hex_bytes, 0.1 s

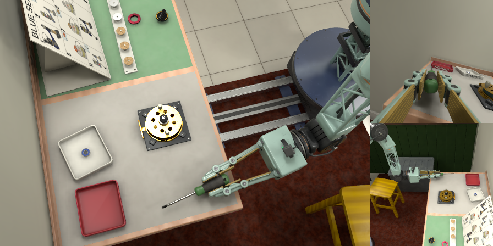R 105 1003 252, -91 9 -41, -42 -9 90, 29. Camera 1050, 3 92 39, 100 -3 0

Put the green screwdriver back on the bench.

7A380D800810805830FFF
